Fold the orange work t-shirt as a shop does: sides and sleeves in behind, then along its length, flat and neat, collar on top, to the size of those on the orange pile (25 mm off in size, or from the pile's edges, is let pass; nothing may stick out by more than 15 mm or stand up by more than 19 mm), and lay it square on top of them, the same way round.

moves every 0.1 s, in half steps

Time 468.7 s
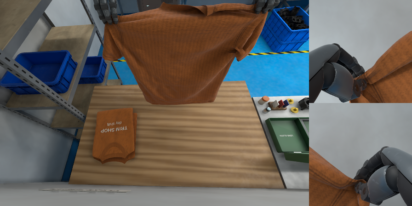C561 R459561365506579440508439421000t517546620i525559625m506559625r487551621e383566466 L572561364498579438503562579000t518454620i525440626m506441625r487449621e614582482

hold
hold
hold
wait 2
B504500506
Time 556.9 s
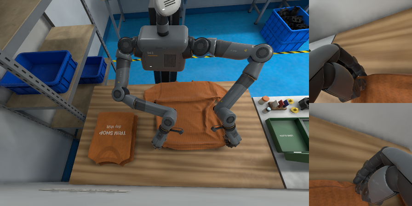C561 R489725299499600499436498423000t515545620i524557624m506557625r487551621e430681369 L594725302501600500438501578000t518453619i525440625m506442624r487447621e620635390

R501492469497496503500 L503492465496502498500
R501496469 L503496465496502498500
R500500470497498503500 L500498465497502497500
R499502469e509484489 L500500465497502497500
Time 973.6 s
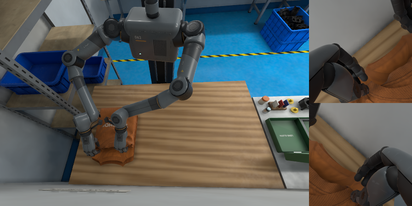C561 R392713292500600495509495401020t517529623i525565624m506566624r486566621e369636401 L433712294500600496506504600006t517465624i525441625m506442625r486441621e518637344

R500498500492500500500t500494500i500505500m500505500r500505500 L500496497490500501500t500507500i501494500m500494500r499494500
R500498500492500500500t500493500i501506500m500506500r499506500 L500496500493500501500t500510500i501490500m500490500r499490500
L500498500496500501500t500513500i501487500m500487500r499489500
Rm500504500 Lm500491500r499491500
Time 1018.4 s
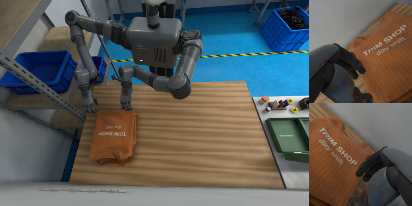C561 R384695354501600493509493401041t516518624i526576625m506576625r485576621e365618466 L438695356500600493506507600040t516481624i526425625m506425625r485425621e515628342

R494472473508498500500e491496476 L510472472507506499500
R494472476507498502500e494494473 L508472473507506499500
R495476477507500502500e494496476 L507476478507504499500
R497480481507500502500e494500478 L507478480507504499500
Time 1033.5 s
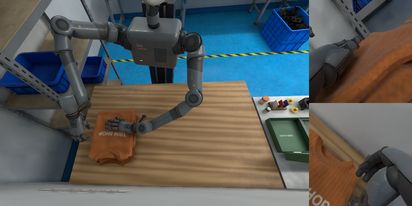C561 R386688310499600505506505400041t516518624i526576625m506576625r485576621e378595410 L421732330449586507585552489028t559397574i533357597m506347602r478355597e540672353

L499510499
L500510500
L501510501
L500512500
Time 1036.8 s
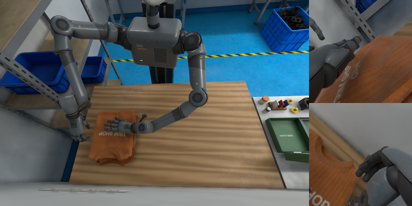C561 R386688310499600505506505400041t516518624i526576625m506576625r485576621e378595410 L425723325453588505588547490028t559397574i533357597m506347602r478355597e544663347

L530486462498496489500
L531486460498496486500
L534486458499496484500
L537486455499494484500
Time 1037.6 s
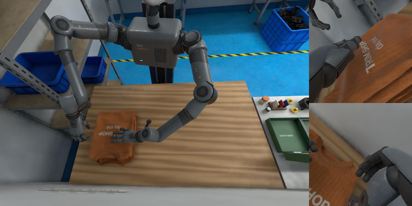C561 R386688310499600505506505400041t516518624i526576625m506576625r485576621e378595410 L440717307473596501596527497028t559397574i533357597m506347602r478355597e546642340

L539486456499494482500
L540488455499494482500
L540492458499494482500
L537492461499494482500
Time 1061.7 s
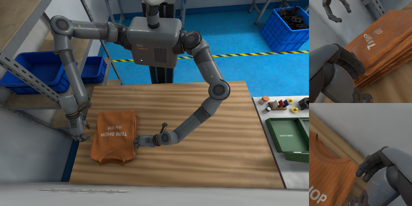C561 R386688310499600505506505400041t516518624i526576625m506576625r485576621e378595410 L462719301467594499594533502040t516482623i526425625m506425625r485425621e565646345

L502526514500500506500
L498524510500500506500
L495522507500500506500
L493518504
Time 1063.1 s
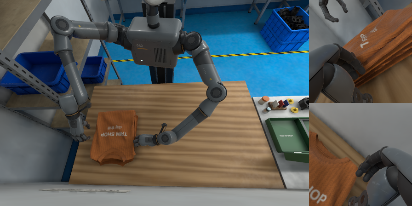C561 R386688310499600505506505400041t516518624i526576625m506576625r485576621e378595410 L460725304462593499593538502040t516482623i526425625m506425625r485425621e564654348

L489500500
L489500500
L490500501
L490500501
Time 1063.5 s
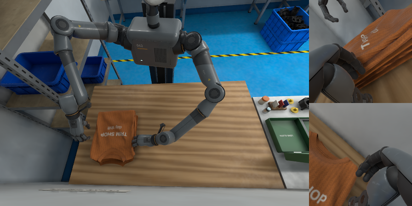C561 R386688310499600505506505400041t516518624i526576625m506576625r485576621e378595410 L457725303462593499593538502040t516482623i526425625m506425625r485425621e562654347

L490500501
L492498500
L493498501
L494500500
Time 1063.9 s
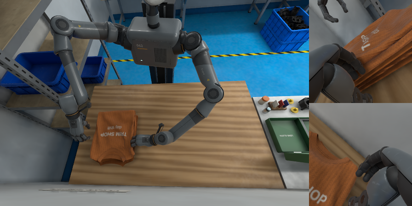C561 R386688310499600505506505400041t516518624i526576625m506576625r485576621e378595410 L455725303462593499593538502040t516482623i526425625m506425625r485425621e561654347

hold
hold
hold
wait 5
Le499492496
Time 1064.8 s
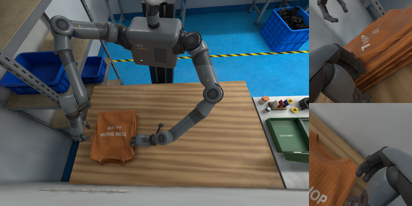C561 R386688310499600505506505400041t516518624i526576625m506576625r485576621e378595410 L455725303462593499592538502040t516482623i526425625m506425625r485425621e560655347

Le496478490
Le492466486
L501500501e492462486
Le489464485
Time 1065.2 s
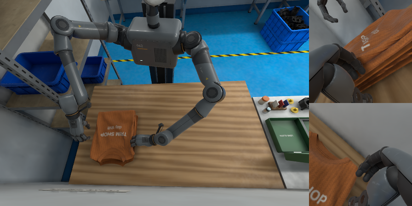C561 R386688310499600505506505400041t516518624i526576625m506576625r485576621e378595410 L455725303462592499592538502040t516482623i526425625m506425624r485425621e559648344

Le484464485
Le482462486
Le479462486
L500502500e478464488
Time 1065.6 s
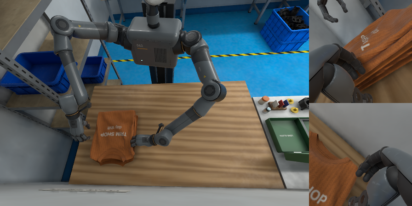C561 R386688310499600505506505400041t516518624i526576625m506576625r485576621e378594410 L455725303462592499592538502040t516482623i526425625m506425625r485425621e555640341

Le478464491
L501500501500500497500e471460489
L503500500e462456488
Le461454493
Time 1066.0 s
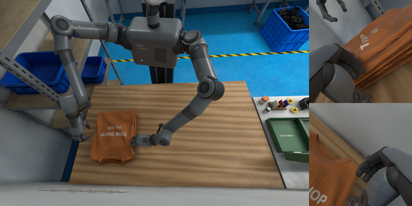C561 R386688310499600505506505400041t516518624i526576625m506576625r485576621e378594410 L455725304462593499593538502040t516482623i526425625m506425625r485425621e549632339

L500500500e452456492
Re501496499 L508500500e462462497
L523494501e501474501
L531486504500498497500e532488503
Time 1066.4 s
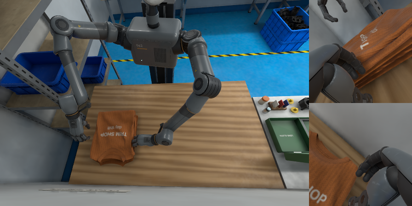C561 R385688310500600505506505400041t516518624i526576625m506576625r485576621e378594410 L458725304462593499593538502040t516482623i526425625m506425625r485425621e543624338

L524470505500498494500e541478506
L511458506499496493500e527466505
L500456508500496492500e517460506
L491458511500496492500e508462506
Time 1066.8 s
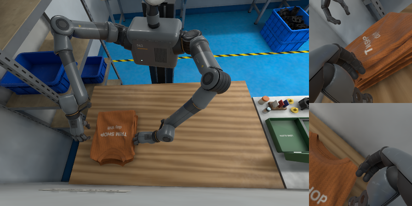C561 R386688310499600505506505400041t516518624i526576625m506576625r485576621e378594410 L460716305468595498594533505040t516482623i526425625m506425625r485425621e550618339

L483460511500496492500e500464506
L477462510500496492500e493468504
L474466510500496492500e490472504
L470472511500496492500e489482502
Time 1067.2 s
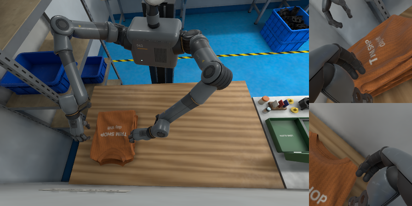C561 R386688310499600505506505400041t516518624i526576625m506576625r485576621e378594410 L456709307473596497596527508040t516482623i526425625m506425625r485425621e549611340

L468480513502498493500e489494500
L468486513502498493500e487498498
L467492511500496492500e489506497
L465494513499496493500
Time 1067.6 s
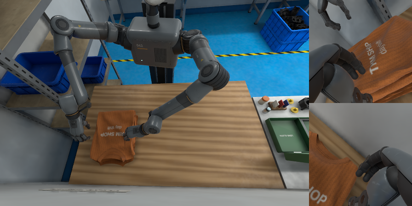C561 R386688310499600505506505400041t516518624i526576625m506576625r485576621e378594410 L449706310479598498597521510040t516482623i526425625m506425625r485425621e547610340

L464494514500498494500
L464494511500498494500
L458494511500498494500
L457496512500498494500
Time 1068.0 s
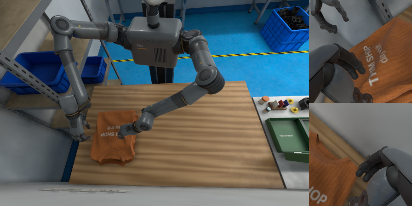C561 R386688310499600505506505400041t516518624i526576625m506576625r485576621e378594410 L439705313484599498598516512040t516482623i526425625m506425625r485425621e544615339

L456496514500498494500
L457496512500498494500
L457496512500498494500
L457496512500498494500
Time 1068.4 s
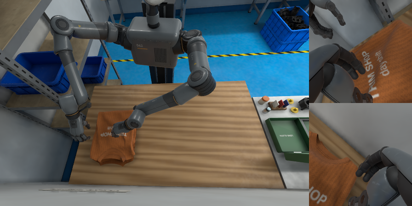C561 R386688310499600505506505400041t516518624i526576625m506576625r485576621e378594410 L431704316488599498598512514040t516482623i526425625m506425625r485425621e536617338

L456496514500498494500e455496504
L457496512500498494500e453496505
L458498514500498494500e456502505
L458498514500498494500e457502507
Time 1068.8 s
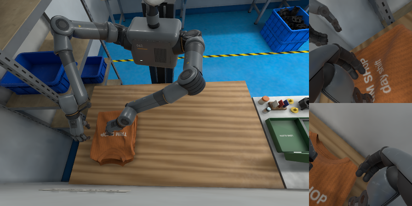C561 R386688310499600505506505400041t516518624i526576625m506576625r485576621e378594410 L420703319493600499599507516040t516482623i526425625m506425625r485425621e526616339

L458498514500496494500e456504508
L457500512e457504509
L457500512500498497500
L457500512500498494500
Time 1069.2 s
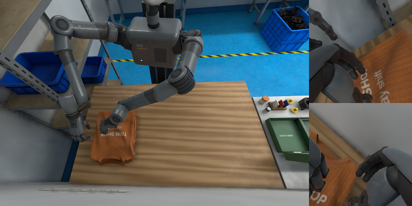C561 R386688310499600505506505400041t516518624i526576625m506576625r485576621e378594410 L412703322496600500598504518040t516482623i526425625m506425625r485425621e516617342

L457502515500498494500
L457504515500498497500
L456504514500498497500
L458506514500498494500
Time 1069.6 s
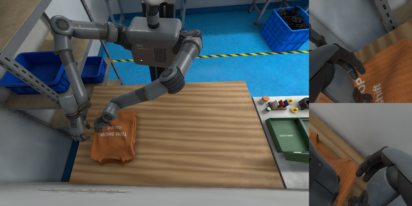C561 R386688310499600505506505400041t516518624i526576625m506576625r485576621e378594410 L401704325501600501598499519040t516482623i526425625m506425625r485425621e507621345

L458506514
L460506512500498497500e459514524
L464508511500496497500
L465512513499496496500
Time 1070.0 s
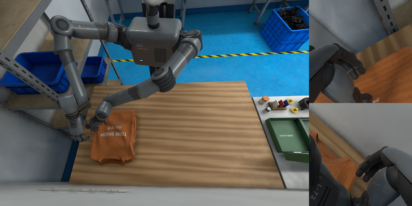C561 R385688310499600505506505400042t513517623i526576625m506576625r485576621e378595410 L393706328503600501598496522040t516482623i526425625m506425625r485425621e498625350

Rt503500500 L465522515e466538525
Rt507501500 L470524514500498497500r500499500e473542524
Rt510501501 L484514509500500497500e484528515
Rt507498501
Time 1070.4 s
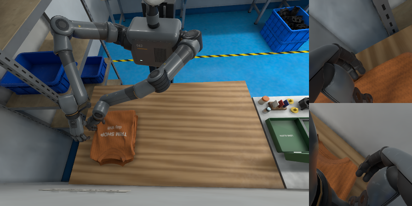C561 R385688310499600505506505400041t518519623i526576625m506576625r485576621e378594410 L389711330505600501597495523040t516482623i526425625m506425625r485425621e492632354

hold
Rt502498500
hold
Rt500498500
R492496497t499498500
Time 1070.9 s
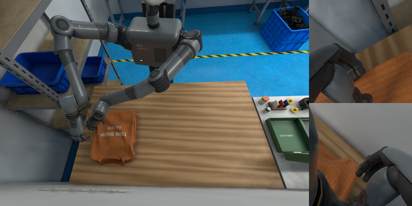C561 R386688310499600505506505400041t520518624i526576625m506576625r485576621e378594410 L389711330505600501597495523040t516482623i526425625m506425625r485425621e492632354

R482488495500498500500t498498500
R473484492t497499500
R468480489500498500500 L500500500
R467480487500496500500t499501500
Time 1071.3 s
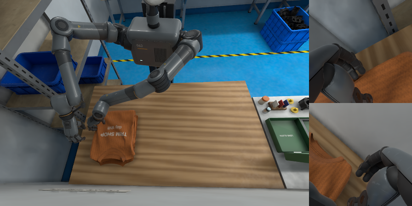C561 R379684308499600505508505400043t517517624i526576625m506576625r485576621e376596410 L389710330505600501597495523040t516482623i526425625m506425625r485425621e492632354

R468480489t499501500
R469482490500498500500
R475484490
R486490494
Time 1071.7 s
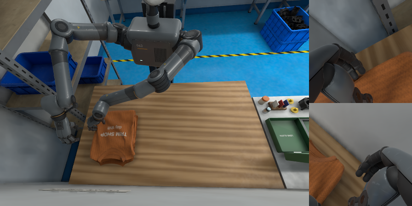C561 R373681306499600505509505401042t517518624i526576625m506576625r485576621e375599410 L389710330505600501597495523040t516482623i526425625m506425625r485425621e492632354

R496496498
hold
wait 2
L501504499
L503508500
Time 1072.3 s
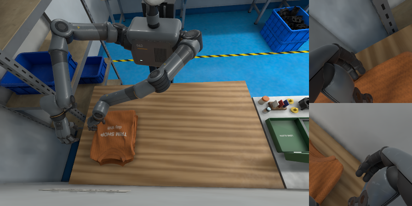C561 R373681305499600505509505401042t517518624i526576625m506576625r485576621e375599410 L389711330505600501597495523040t516482623i526425625m506425625r485425621e492632354

L504510502
L506510500e504514496
L504510499e506516497
L503510500e504514499
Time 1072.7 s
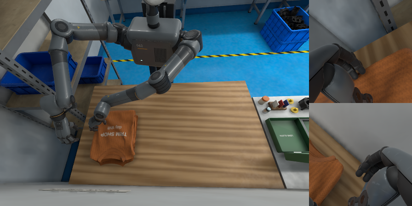C561 R373681305499600505509505401042t517518624i526576625m506576625r485576621e375599410 L390713330505600501597494523040t516482623i526425625m506425625r485425621e493634354

L501510501e503512500
L501510501e503512500
L500510500e500512503
L500510500e500516503
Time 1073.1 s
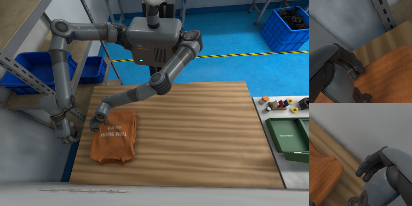C561 R373681305499600505509505401042t517518624i526576625m506576625r485576621e375599410 L390716330505600501597494523040t516482623i526425625m506425625r485425621e494637354

L500510500e500516503
R500500500 L500512500e503516503
L500510500e500514503
L500508500
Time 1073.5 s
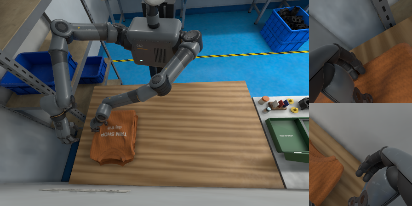C561 R373681305499600505509505401042t517518624i526576625m506576625r485576621e375599410 L390718329505600501597494523040t516482623i526425625m506425624r485425621e494641354

L501508501
L500508503
L500506500
L500506500m500499500
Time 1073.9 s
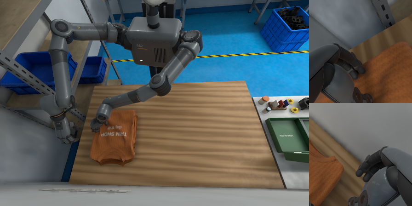C561 R373681305499600505509505401042t517518624i526576625m506576625r485576621e375599410 L390719329505600501597494523040t516482623i526425625m506425624r485425621e493642355

hold
hold
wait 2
L500494500
L500484500
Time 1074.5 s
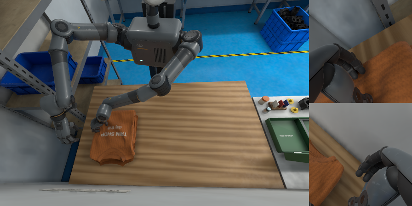C561 R373681305499600505509505401042t517518624i526576625m506576625r485576621e375599410 L390719330505600501597494523040t516482623i526425625m506425624r485425621e493642355

L501476501
L503470500
L511462498500500503500
L521458497500502503500
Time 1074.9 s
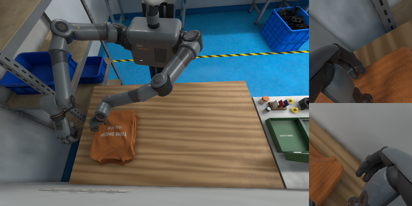C561 R373681305499600505509505401042t517518624i526576625m506576625r485576621e375599410 L391713329505600501597495523040t516482623i526425625m506425624r485425621e496638352

L529466496500502503500
L531476493500502503500e536476475
L533484492500504503500e536480478
L534490490500504506500e542484478
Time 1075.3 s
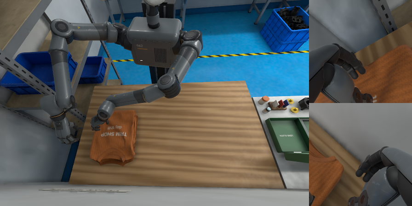C561 R373681305499600505509505401042t517518624i526576625m506576625r485576621e375599410 L397707328502600500598498521040t516482623i526425625m506425624r485425621e505632346

L537494490500504506500e546490479
L540494488500504506500
L543494488500504506500
L543494485500504506500
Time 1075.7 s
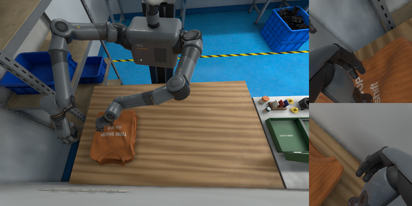C561 R373681305499600505509505401042t517518624i526576625m506576625r485576621e375598410 L405706326498600499598502518040t516482623i526425625m506424624r485425621e515631342

L545496484500504506500
L543498485500504506500
L545498484500504506500
L545500484500504506500
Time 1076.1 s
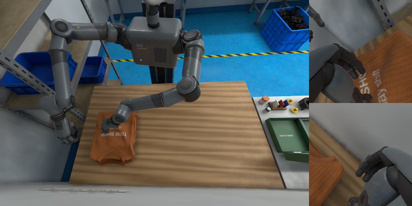C561 R373681305499600505509505401042t517518624i526576625m506576625r485576621e375598410 L415705322493600499599507515040t516482623i526425625m506424624r485425621e527631339

L543500482500504506500e544490495
L540500482500504506500
L539500480500504506500
L541502479501504504500
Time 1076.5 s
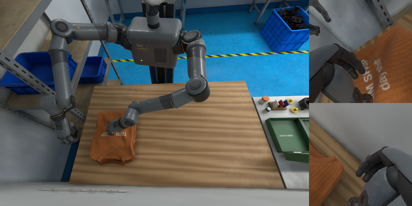C561 R373681305499600505509505401042t517518624i526576625m506576625r485576621e375599410 L424705318488599498599512512040t516482623i526425625m506424624r485425621e536629338

L541502476501504504500
L541504476500504503500
L539504475498504504500
L538504476500504506500
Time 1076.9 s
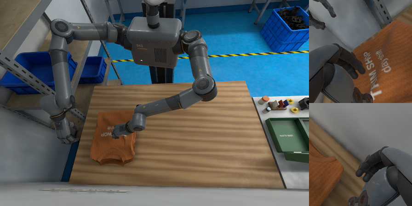C561 R373681305499600505509505401042t517518624i526576625m506576625r485576621e375599410 L433705312485599498598515509040t516482623i526425625m506424624r485425621e543629338

L538506476500506503500
L539506478501506501500
L538506482501504501500
L536508483500504500500e522510504
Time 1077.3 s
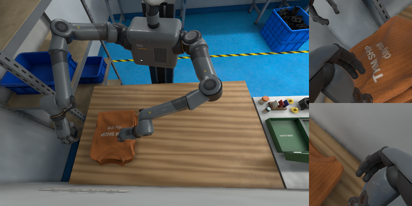C561 R373681305499600505509505401042t517518624i526576625m506576625r485576621e375599410 L442707308482598499598518505040t516482623i526425625m506424624r485425621e550631339

L536518486500504500500e521512505
L533522489500504500500
L520516495500502500500
L506506497
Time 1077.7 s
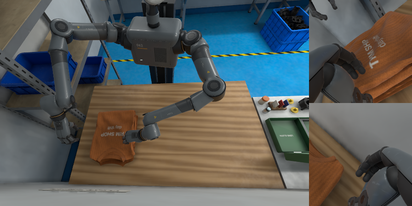C561 R373681305499600505509505401042t517518624i526576625m506576625r485576621e375598410 L448711305482598500598518502040t516482623i526425625m506424624r485425621e554634340

hold
hold
hold
L500504500
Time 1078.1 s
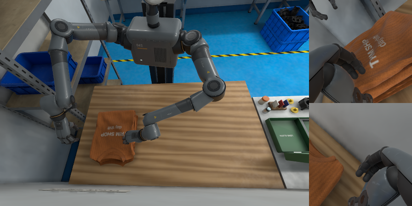C561 R373681305499600505509505401042t517518624i526576625m506576625r485576621e375598410 L448711305482598500598518503040t516482623i526425625m506424624r485425621e554634340

L501508499
L501512499
L500512500
L500510500
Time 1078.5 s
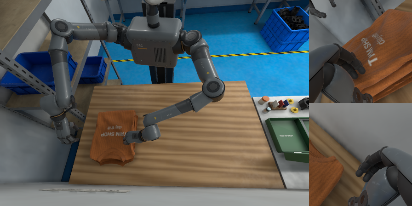C561 R373681305499600505509505401042t517518624i526576625m506576625r485576621e375598410 L448713305482598500598518503040t516482623i526425625m506424624r485425621e553636340

L500510500
L500510500
L500510500
L500512500
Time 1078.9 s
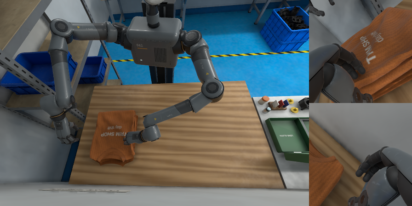C561 R373681305499600505509505401042t517518624i526576625m506576625r485576621e375598410 L448715305482598500598518503040t516482623i526425625m506424624r485425621e553637340

L500512500
L503510500
L503510500
L503510500
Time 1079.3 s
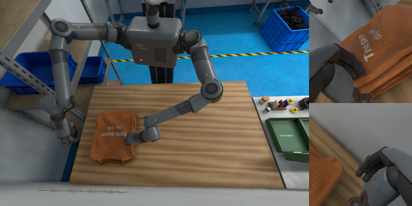C561 R373681305499600505509505401042t517518624i526576625m506576625r485576621e375598410 L449718305482598500598518503040t516482623i526425625m506424624r485425621e553639340

L503510500
L506510500
L506510500
L507508499m500501500
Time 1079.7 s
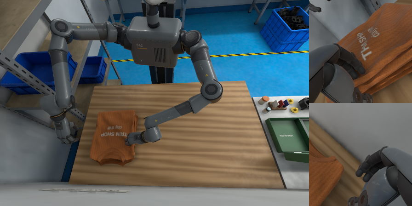C561 R373681305499600505509505401042t517518624i526576625m506576625r485576621e375598410 L450720305482598500598518503040t516482623i526425625m506424624r485425621e553641341

L507504499
L506502500
hold
hold
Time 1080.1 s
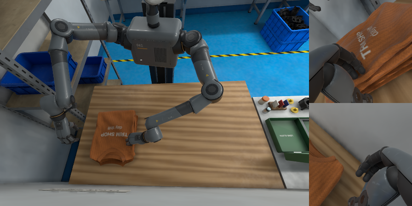C561 R373681305499600505509505401042t517518624i526576625m506576625r485576621e375598410 L451721305482598500598518503040t516482623i526425625m506425624r485424621e554641341

L501494499499502499500
L503486500
L503476500
L506472500e509476498
